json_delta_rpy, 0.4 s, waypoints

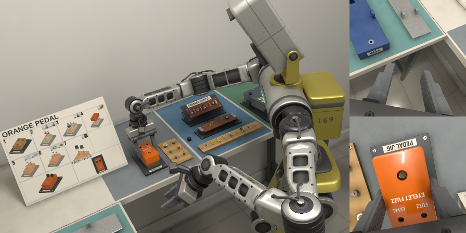R 567 -113 57, -9 15 -99, 86 50 0, 59. L 438 277 162, 73 -10 -68, -14 -99 0, 39. Base. Camera 255 1098 982, 12 -84 -53, -99 -6 -14

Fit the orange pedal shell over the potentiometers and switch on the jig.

{"right": {"position": {"x": 0.1, "y": -0.3, "z": -10.4}, "grip": 0.45}}
